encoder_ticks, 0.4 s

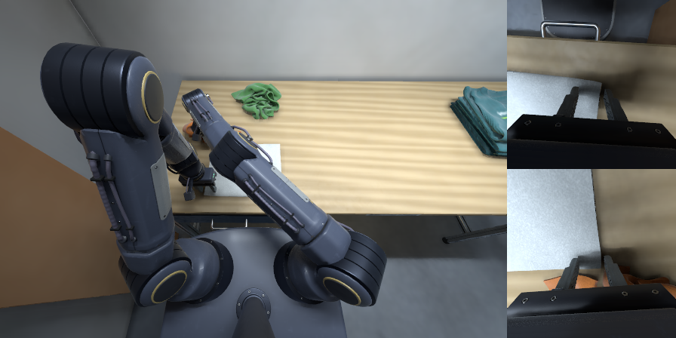R joints -49 92 -48 33 29 79 35, 544 167 830, -1 -12 -99, 7 99 -12, 42. L joints -40 39 -46 131 35 24 -34, 331 175 829, -1 -11 -99, 3 99 -11, 42. Torso joints 499. Base. Head 0 60. Camera 40 2 1495, 49 0 -87, 0 -100 0
1486,3091,1507,2423,2374,2952,2447,42,1598,2491,1522,3539,2444,2322,1661,42,499,0,0,2048,2049,2734

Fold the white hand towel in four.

1492,3098,1507,2414,2374,2954,2455,42,1619,2491,1541,3540,2452,2309,1645,42,499,0,0,2048,2049,2732
